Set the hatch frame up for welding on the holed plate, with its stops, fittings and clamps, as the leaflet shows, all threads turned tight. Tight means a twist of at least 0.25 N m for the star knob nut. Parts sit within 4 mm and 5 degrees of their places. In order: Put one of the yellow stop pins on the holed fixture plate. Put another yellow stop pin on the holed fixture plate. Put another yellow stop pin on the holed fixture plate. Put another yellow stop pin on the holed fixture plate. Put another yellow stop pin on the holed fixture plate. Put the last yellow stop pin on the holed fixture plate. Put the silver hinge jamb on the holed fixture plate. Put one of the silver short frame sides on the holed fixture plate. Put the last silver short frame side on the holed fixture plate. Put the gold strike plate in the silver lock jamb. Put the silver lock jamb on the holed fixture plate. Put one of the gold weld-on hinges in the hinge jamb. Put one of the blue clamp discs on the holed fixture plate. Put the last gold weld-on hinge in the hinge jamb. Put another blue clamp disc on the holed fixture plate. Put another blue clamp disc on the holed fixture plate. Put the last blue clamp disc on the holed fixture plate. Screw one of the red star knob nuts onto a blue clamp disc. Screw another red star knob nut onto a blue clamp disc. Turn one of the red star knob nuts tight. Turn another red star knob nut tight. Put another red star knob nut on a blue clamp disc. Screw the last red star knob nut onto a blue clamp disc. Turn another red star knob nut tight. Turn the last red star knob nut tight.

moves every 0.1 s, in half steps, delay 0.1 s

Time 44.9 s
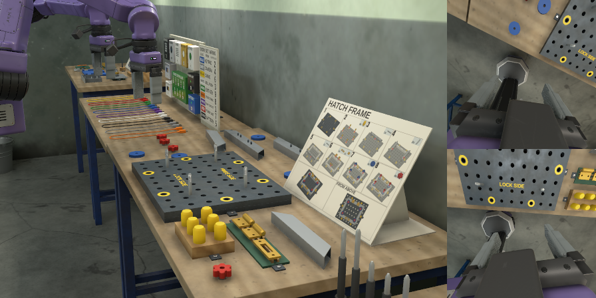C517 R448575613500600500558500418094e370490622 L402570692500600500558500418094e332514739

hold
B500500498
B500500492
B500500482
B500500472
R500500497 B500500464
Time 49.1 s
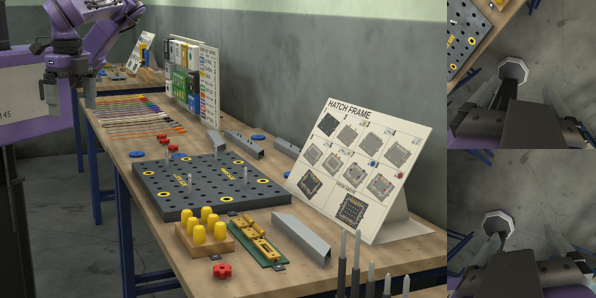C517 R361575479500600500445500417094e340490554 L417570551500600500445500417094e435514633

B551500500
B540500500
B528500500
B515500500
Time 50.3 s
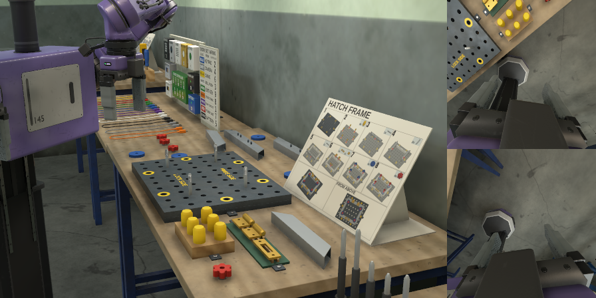C517 R403575469500600500458500409094e373490541 L449570549500600500458500409094e453514635

B500500575
R503500500 B500500580
L501500501 B500500583
B500500585
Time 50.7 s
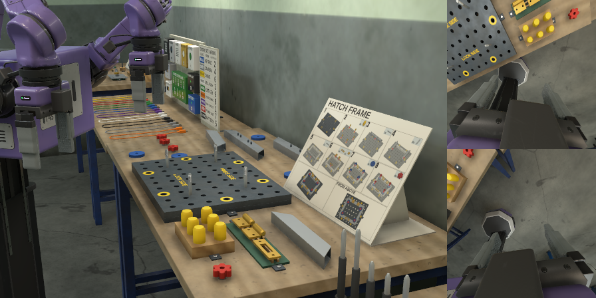C517 R432575481500600500478500402094e388490545 L459570569500600500478500402094e446514655

R500498503 B500500585
B500500584
B500500582
B500500577
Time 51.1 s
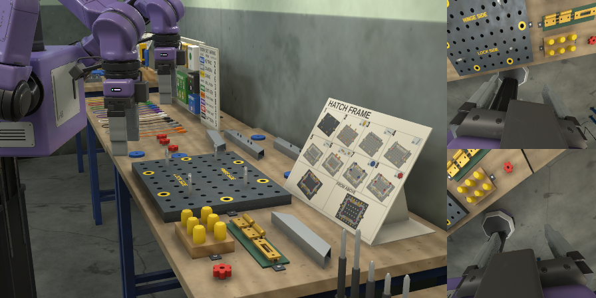C517 R458575499500600500499500400094e399490551 L466570590500600500499500400094e436514669

B500500571
R499500499 B500500563
B500500555
B500500546
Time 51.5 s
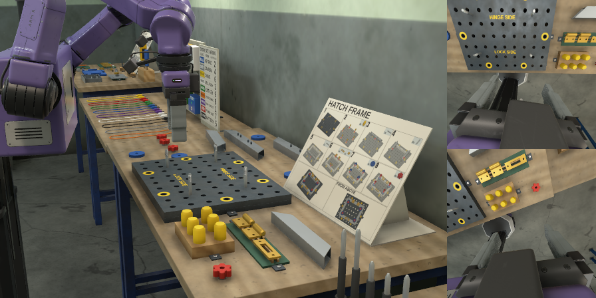C517 R480575524500600500521500402094e412490562 L468570614500600500521500402094e420514685

B500500536
L500500497 B500500525
R499500496 B500500513
hold
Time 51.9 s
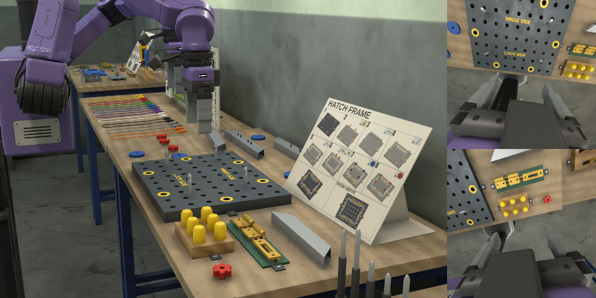C517 R488575535500600500530500405094e416490566 L467570624500600500530500405094e414514690

hold
L500500497
hold
R499500501
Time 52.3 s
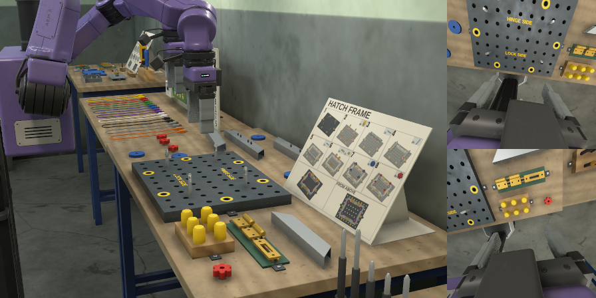C517 R488575535500600500531500405094e416490566 L467570624500600500531500405094e414514689

hold
hold
hold
R499506501 L494506514500494500500
R497516506500500500495e507504513 L489514532500488500500
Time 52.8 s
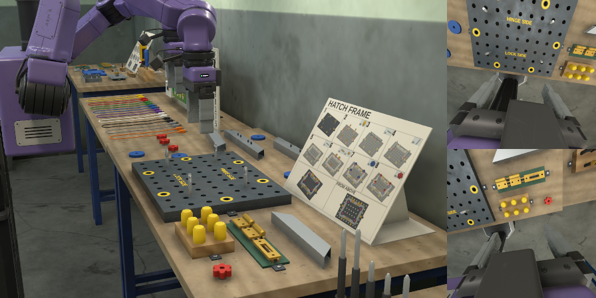C517 R488575535500600500531500405094e416490566 L467570624500600500531500405094e414514689

R494534511e511506517 L476528566500474500500
R491550517500500500490e513506518 L465540598500462500494
R486566521500498500500e516506515 L454550630500450500500
R483576526500498500491e517506512 L445554649500442500494
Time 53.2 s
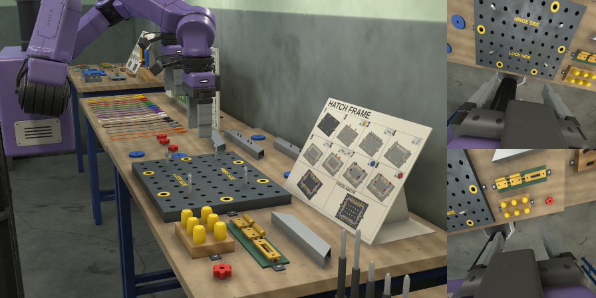C517 R487579536500600500531500405079e417490568 L464573631500600500540500408088e412514697

R478582532 L441556661500436500500
R475586537500498500490 L437558665500434500495
R473586539 L436558666501434501500
R473586541500496500491 L436558666500434503494
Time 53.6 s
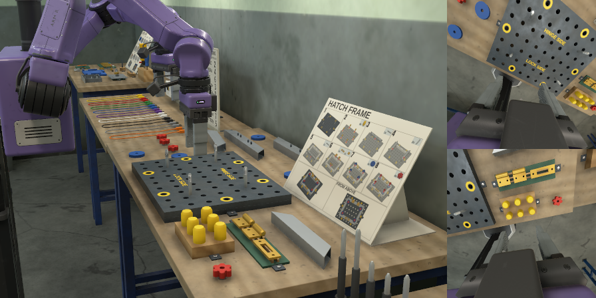C517 R484591540500600500532500405060e420491570 L457582654501600500567499425077e400517717

R473586541 L436558666500434503500
R476586539500496500490 L437558667501434501495
R477588535 L437560667501434501500
R480588529 L437560667501432501494
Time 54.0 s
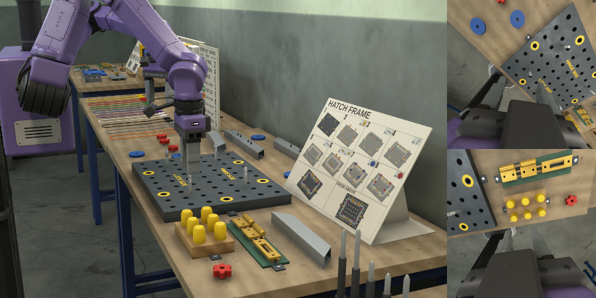C517 R480606547500600500533500406041e425494571 L446591683501600499590499456066e378527736

R484588523e550524500 L437560667501432501500
R487586518 L437558667501432501495
R490580512 L437558667501434501500
R494574508 L437560665501434501500
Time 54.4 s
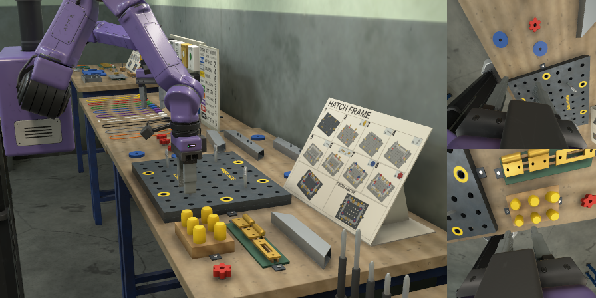C517 R478618550500600500534500406041e431496571 L438599705501600499599499486055e363537743

R497558503 L440560656501438501500
R499542501 L445564641501444501500
R500524500 L457574613503454503500
L469582581503466503500
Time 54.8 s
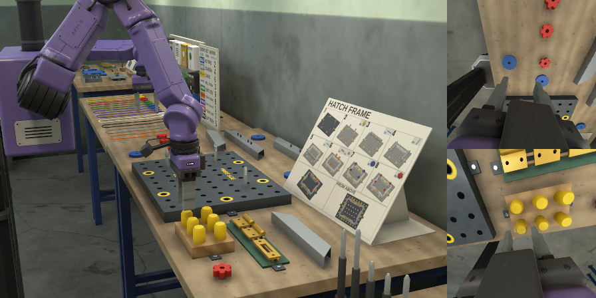C517 R477628551500600500534500406041e438500568 L429608729501600499598499518055e346556746

L481566550
R501502499 L489542526
hold
hold
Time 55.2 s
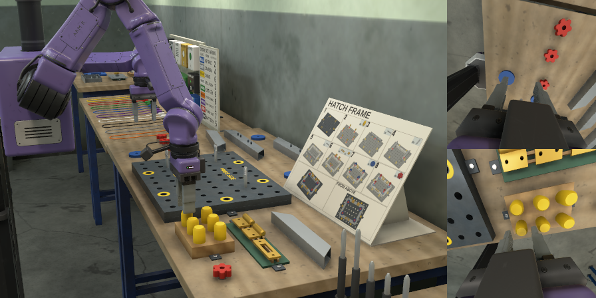C517 R477629552500600500534500406041e439501568 L425619739500600500595500533055e341565744

hold
hold
R500508500
R500518500500498500500
R500534500
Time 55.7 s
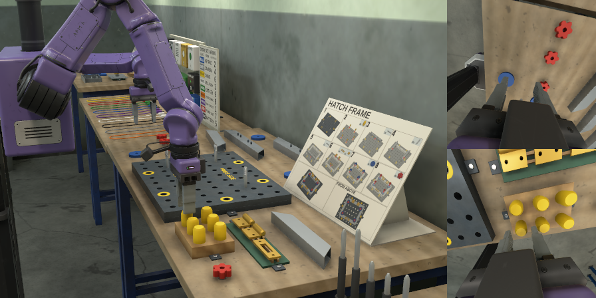C517 R477629551500600500534500406041e439501568 L425619740500600500594500533055e341565744

R500544500
R500544500
R500536500
R500524500
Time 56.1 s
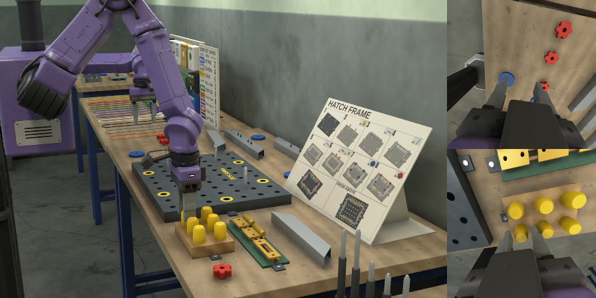C517 R477635551500600500535500406041e444504566 L425619740500600500594500533055e341565744

hold
hold
hold
hold
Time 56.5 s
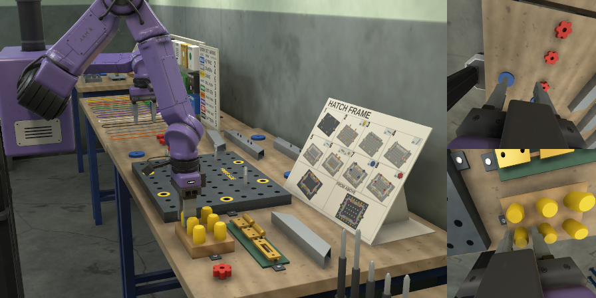C517 R477638551500600500535500406041e446506565 L425619740500600500594500533055e341565744

R500500500500500500477
hold
hold
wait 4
Re500496476
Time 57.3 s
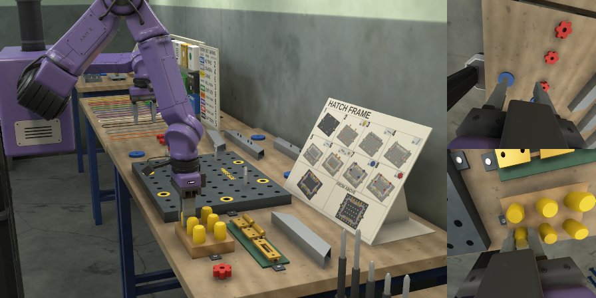C517 R477638551500600500535500406027e446506565 L425619740500600500595500533055e341565744

Re499494457
Re498492442
Re498494439
Re497496440
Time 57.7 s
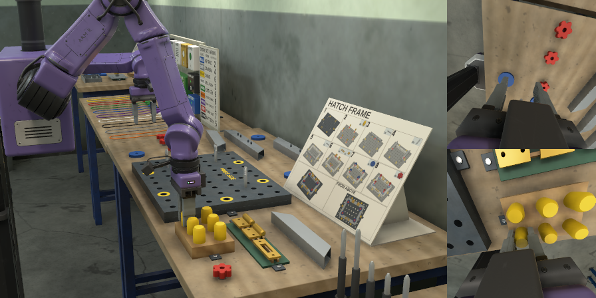C517 R477638551500600500535500406027e446506560 L425619740500600500595500533055e341565744

Re497498440
Re494500440
Re495502439
Re494506437
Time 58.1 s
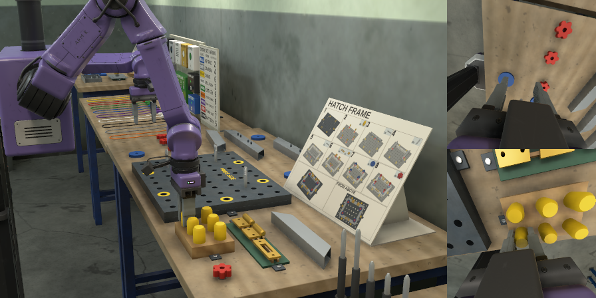C517 R477638551500600500534500406027e446505551 L425619740500600500594500533055e341565744

Re493508433
Re491512429
Re489516423
Re488522416
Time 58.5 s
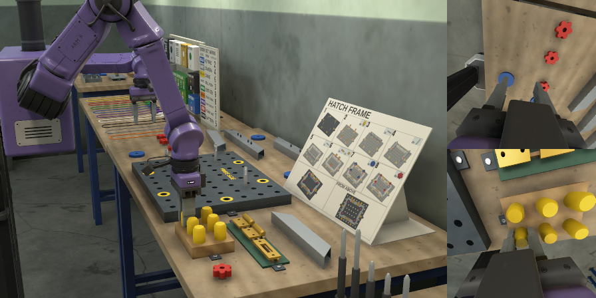C517 R477638552500600500535500406027e445506542 L425619740500600500594500533055e341565744

Re485530407
Re483538399
Re480550390
R503492500e474552396
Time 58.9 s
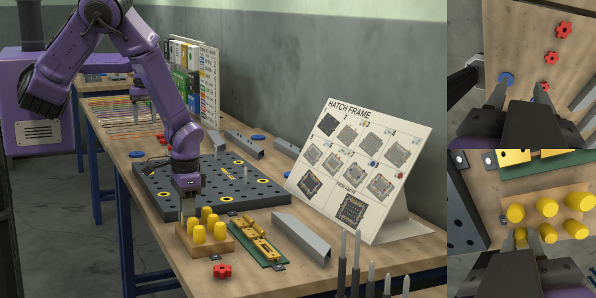C517 R477638551499600500535500406027e442510529 L425619740500600500595500533055e341565744

R503478500e468532421
R501460501e462508453
R499442501e456484476
R495440510e462476491
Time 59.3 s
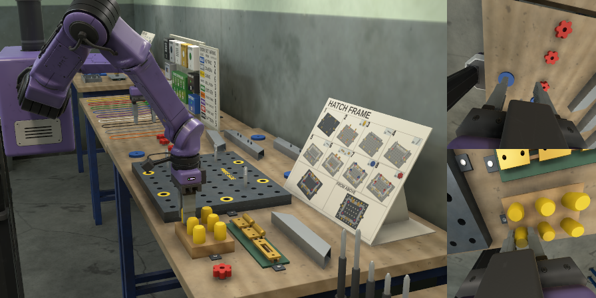C517 R477634552500600500535500406027e437515515 L425619739500600500594500533055e341565744

R487454531e478474509
R476474560e504476531
R464488596e529474561
R451496630e543470588
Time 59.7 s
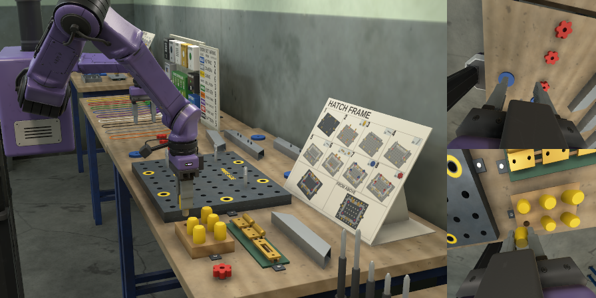C517 R475628556500600500534500406027e434512516 L425619739500600500595500533055e341565744

R440498653e549468615
R433500669e549472632
R430500674e544478645
R430500677e534484651
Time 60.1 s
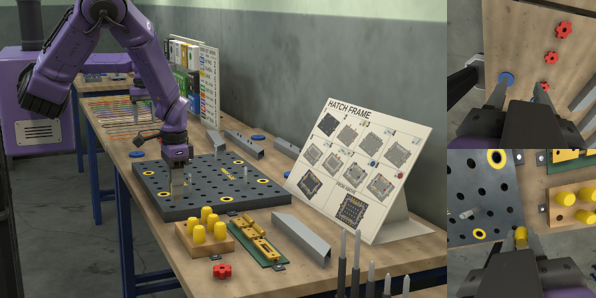C517 R466628582500600499534499406027e443506537 L425619740500600500594500533055e341565744

R428500678503500500500e524492652
R428500678e513500652
R427500680e504508649
R428500678e496516643
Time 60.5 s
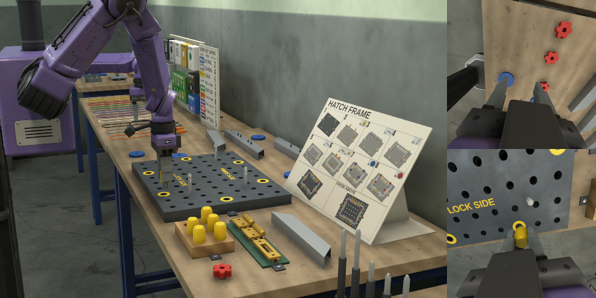C517 R456628608501600499534499406027e446505560 L425619740500600500594500533055e341565744

R428500678e489524638
R430498674e485530628
R433498666e489538614
R441500645e489540597
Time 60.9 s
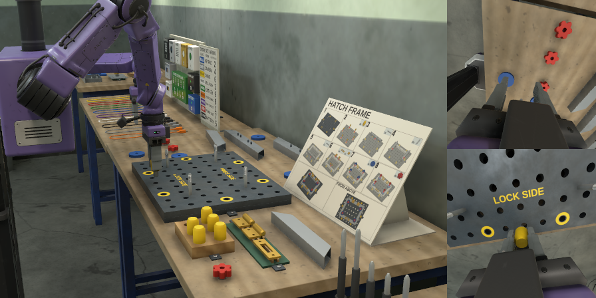C517 R446628635500600499534499406027e444509581 L425619740500600500595500533055e341565744

R455504610
R469508575
R484514542
R494516520
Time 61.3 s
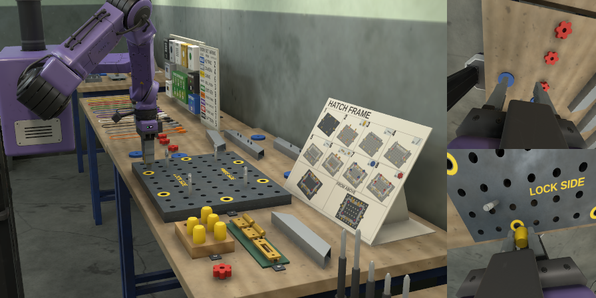C517 R441629648500600500535499406027e443513589 L425619740500600500594500533055e341565744

R498512507
hold
hold
hold
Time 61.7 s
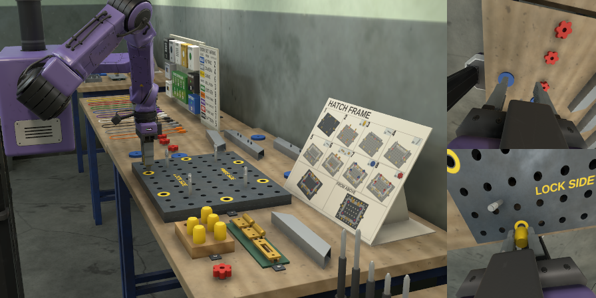C517 R440631650500600500535500406027e443515592 L425619740500600500595500533055e341565744

hold
R500500500
R500502500
R500506500
R499510499
R499514499
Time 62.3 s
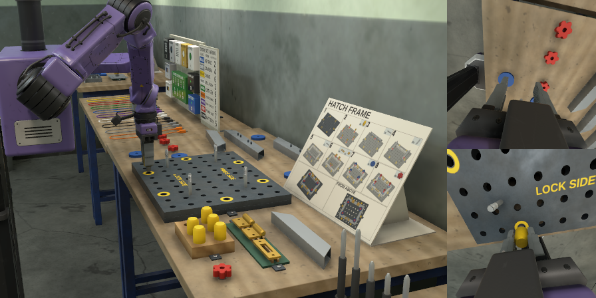C517 R440632650500600500535500406027e443515592 L425619740500600500594500533055e341565744

R499514499
R500516500
R500514500
R500516500
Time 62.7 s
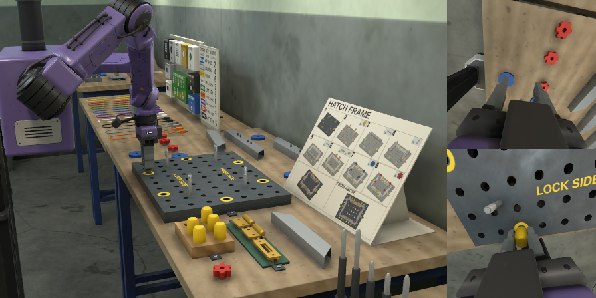C517 R440634650500600500535500406027e443517594 L425619740500600500594500533055e341565744

R500514500
R500514500
R500514500
R500512500
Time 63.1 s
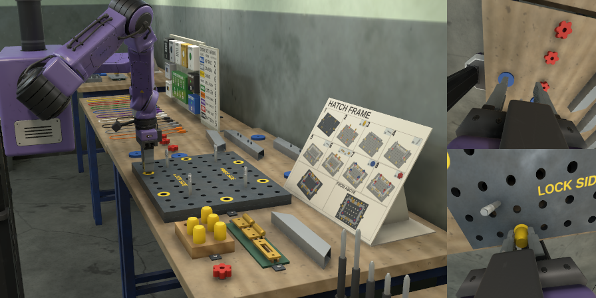C517 R440637650500600500534500406027e443518595 L425619740500600500594500533055e341565744

R500508500500500500513
hold
hold
hold
R500484500
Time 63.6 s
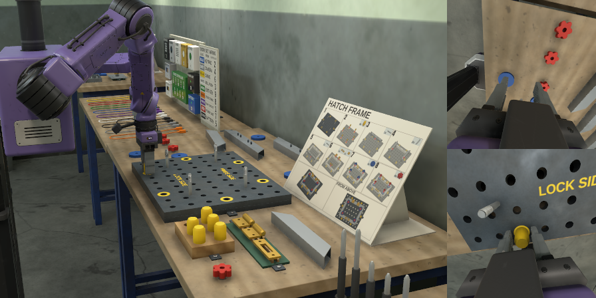C517 R440638650500600500534500406040e443518596 L425619740500600500594500533055e341565744

R500466500
R500442500e500472467
R500430494e500466459
R506440480e505468452
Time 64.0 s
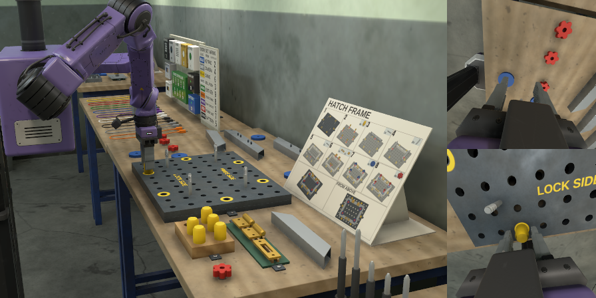C517 R440631650500600500534500406040e442515592 L425619740500600500594500533055e341565744

R516462458
R530482423
R543494387
R554498358e520470392
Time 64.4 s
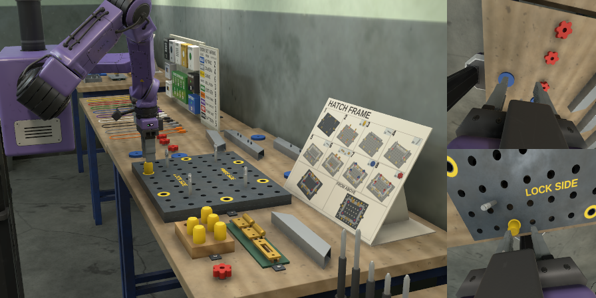C517 R443626641500600500534500406040e444510583 L425619740500600500594500533055e341565744

R559500339e520472375
R563500330e517478362
R563500327e508484356
R563500324e500492350
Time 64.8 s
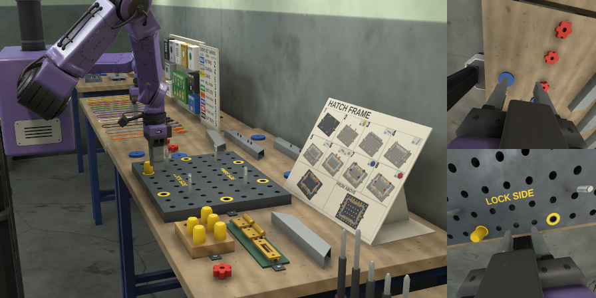C517 R452626620500600501534501406040e446507569 L425619740500600500595500533055e341565744

R565500326e490500345
R563500324e479508342
R563500324e466516343
R563502324e456524347
